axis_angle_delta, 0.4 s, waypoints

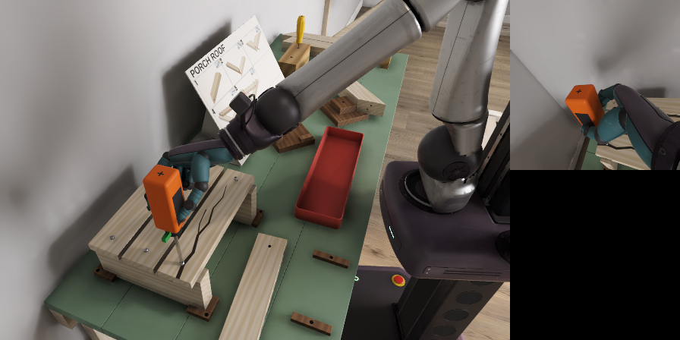R 576 202 271, 29 76 -57, 94 -34 2, 36, tips 20 19 125, 24 70 125, 7 70 125, -10 43 56, -22 41 51. Base. Camera 420 599 721, 3 -74 -67, -100 -5 0

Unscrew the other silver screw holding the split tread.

position: -0.1 0.0 -0.5; rotation: -0.40 0.91 0.00 0.7; gripper: 2.1; thumb: -0.2 3.2 -1.0; index: -0.2 -1.6 -0.5; middle: -0.1 -1.4 -0.6; ring: 0.0 0.0 0.0; little: 0.0 0.0 0.0
